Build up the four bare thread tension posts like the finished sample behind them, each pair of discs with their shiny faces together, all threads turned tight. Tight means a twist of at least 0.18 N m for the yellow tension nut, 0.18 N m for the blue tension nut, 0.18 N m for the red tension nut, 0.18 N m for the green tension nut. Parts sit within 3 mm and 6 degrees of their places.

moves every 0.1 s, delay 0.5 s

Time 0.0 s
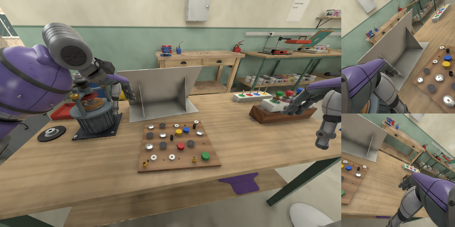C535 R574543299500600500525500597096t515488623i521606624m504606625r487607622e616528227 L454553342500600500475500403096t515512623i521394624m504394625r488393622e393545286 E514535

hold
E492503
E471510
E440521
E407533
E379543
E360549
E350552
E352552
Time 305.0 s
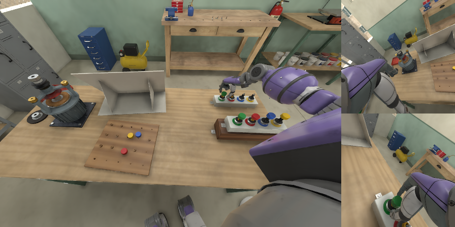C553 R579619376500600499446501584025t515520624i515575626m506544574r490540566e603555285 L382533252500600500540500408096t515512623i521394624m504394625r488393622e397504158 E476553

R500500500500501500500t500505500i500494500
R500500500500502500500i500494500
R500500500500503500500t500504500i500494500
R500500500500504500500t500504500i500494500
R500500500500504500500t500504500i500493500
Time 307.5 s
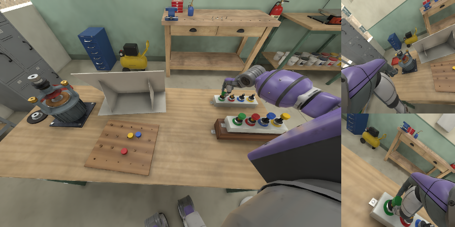C553 R579619376499600500505500600011t512529624i516565625m507544563r490542556e605554283 L382533252500600500540500408096t515512623i521394624m504394625r488393622e397504158 E476553

R500499500500504500500
R500499500500504500500
R500499500500505499500
R500499500500505500500
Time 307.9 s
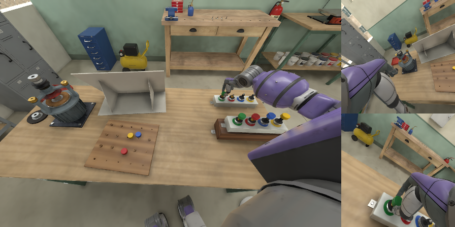C553 R579619376499600500513500599012t513529624i516565625m506545563r490543555e604556283 L382533252500600500540500408096t515512623i521394624m504394625r488393622e397504158 E476553

R500500500500505500500
R500500500499504500500t513542478i509457476
R500499500499505500500
R500499500500508500500
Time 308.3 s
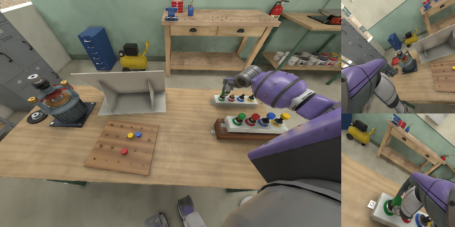C553 R579618376499600501518500598012t513529624i516565625m506545563r490543555e603557283 L382533252500600500540500408096t515512623i521394624m504394625r488393622e397504158 E476553

R500499500500510500500
R500499500500509500500
R500500500500496500500
hold
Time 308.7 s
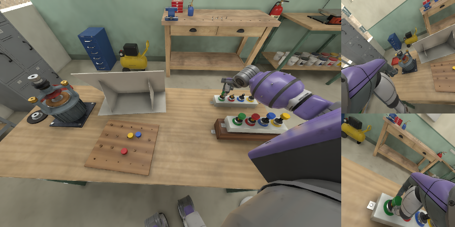C553 R579619376500600500524500597012t514528624i515565625m506545563r490543555e602558283 L382533252500600500540500408096t515512623i521394624m504394625r488393622e397504158 E476553

hold
R499500500500501500500
hold
Rt505523492i504476492
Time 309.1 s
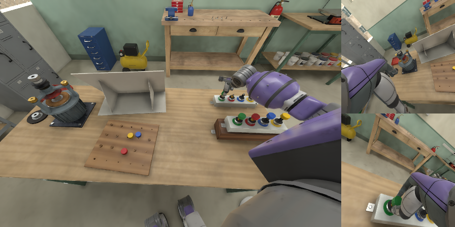C553 R579619376500600500534500594012t515528624i515565625m507545563r490543555e601560284 L382533252500600500540500408096t515512623i521394624m504394625r488393622e397504158 E476553

Rt501500500i500499500
Rt500499500i500501500
Rt501499500i500501500
Rt501499500i500501500
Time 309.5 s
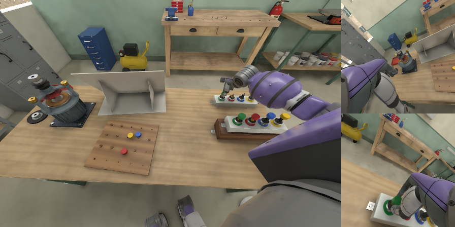C553 R579619376500600500528500596012t517528624i515565625m507545563r490543555e602559284 L382533252500600500540500408096t515512623i521394624m504394625r488393622e397504158 E476553

Rt501498500i500502500
Rt500491499i500508499m500499504r500499504
Rt499492500i500509499m500499506r500499505
Rt499495500i500505500m500500506r500499505
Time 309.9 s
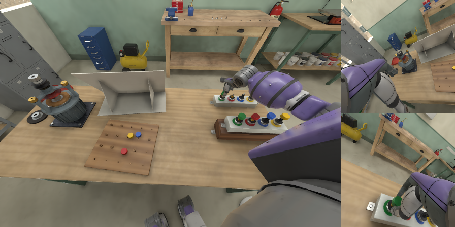C553 R579618376500600500528500596015t516526624i515568626m507545563r490543555e602559284 L382533252500600500540500408096t515512623i521394624m504394625r488393622e397504158 E476553

Rm500500506r500499505
R500496500i500499500m500500505r500499505
R500491500t499501500m500500504r500499504
R499483500
R497476499
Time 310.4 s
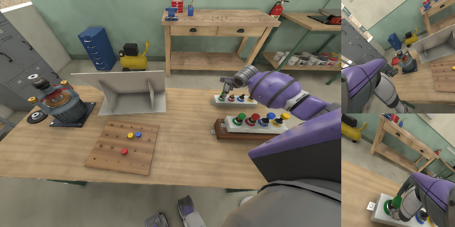C553 R579619376500600500529500596025t516519624i515575625m507544566r490542559e602559284 L382533252500600500540500408096t515512623i521394624m504394625r488393622e397504158 E476553

R491478497m500500501
R483488494
R472495490500498500500
R461499484500495500500
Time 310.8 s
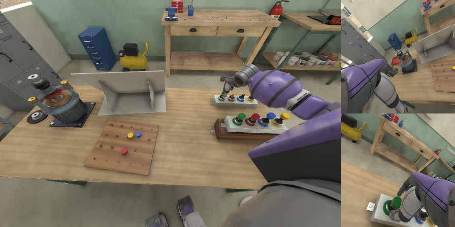C553 R579617376500600500529500596027t516518624i515576625m507544573r490541565e602558284 L382533252500600500540500408096t515512623i521394624m504394625r488393622e397504158 E476553

R455501480500491500500
R454503478500487500500
R457503478499484500500
R457503476499482500500
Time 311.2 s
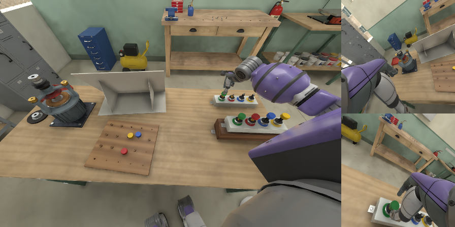C553 R575609375500600500529500596026t515519624i515576625m507544574r490540566e603555284 L382533252500600500540500408096t515512623i521394624m504394625r488393622e397504158 E476553

R459503477500482501500e498503501
R460504476500482501500
R460503476500482500500
R460503476500482500500
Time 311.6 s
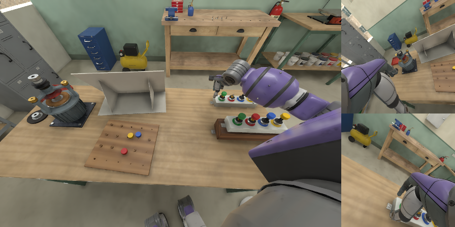C553 R557609368500600501517499599026t515519624i515576625m507544574r490540566e601559284 L382533252500600500540500408096t515512623i521394624m504394625r488393622e397504158 E476553

R461504476499482500500
R460504475499481500500
R461504475500482501500
R460505475500482501500
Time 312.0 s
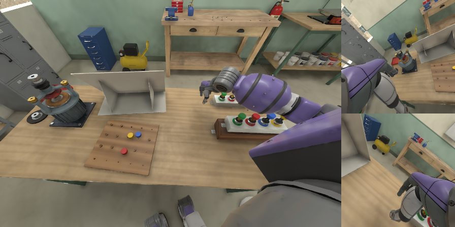C553 R539610357500600500490500600026t515519624i515576625m507544574r490540566e600561284 L382533252500600500540500408096t515512623i521394624m504394625r488393622e397504158 E476553

R461504475500482500500
R461504475499482500500
R461504475499482500500
R461504475500482500500
